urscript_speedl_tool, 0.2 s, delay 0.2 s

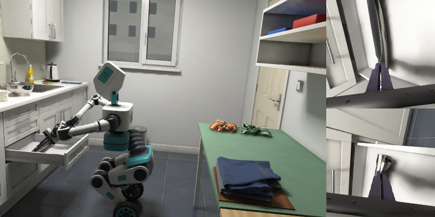R -921 787 2207, -74 67 4, 67 74 -4, 4. L -938 786 1967, -74 68 5, 67 74 -5, 4. Base. Camera 1353, 1 20 98, 100 -7 0

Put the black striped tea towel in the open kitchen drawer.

speedl(in_tool([-0.003, 0.077, 0.002, -0.11, 0.03, 0.02]), a=5) # right
rq_move(255) # right
speedl(in_tool([-0.001, 0.075, 0.002, -0.09, 0.04, -0.01]), a=5) # left
rq_move(255) # left
set_base([0.000, 0.000, 0.00])
